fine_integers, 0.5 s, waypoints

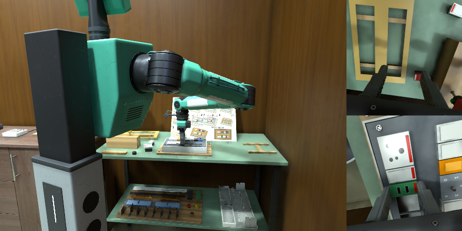R 547 -77 66, 0 0 -100, 94 34 0, 44. L 633 303 159, 0 0 -100, -94 -34 0, 56. Base. Camera -578 -622 459, 86 46 -20, 47 -88 -2
54722,-7680,6579,18087,25684,-69,4388,63262,30329,15852,-25676,18095,38,5589,0,0,0

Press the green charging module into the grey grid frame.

54717,-7649,6084,18130,25744,-107,2789,63324,30366,15784,-25640,18067,53,5589,44,-11,-1
